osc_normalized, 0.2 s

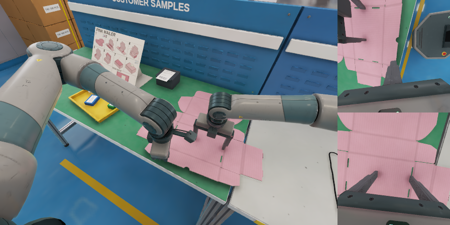R 570 -56 16, 18 -3 -98, -16 -99 0, 116. L 431 105 75, 19 -1 -98, -98 -8 -19, 0. Base. Head 14 45. Camera 129 20 610, 69 17 -71, 24 -97 0

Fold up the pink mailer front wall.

[0.000, 0.000, 0.000, 0.000, 0.000, 0.000, -0.81, -0.108, -0.070, -0.030, 0.017, -0.026, -0.208, 1.00, 0.000, 0.000, 0.000, 0.000, 0.000]
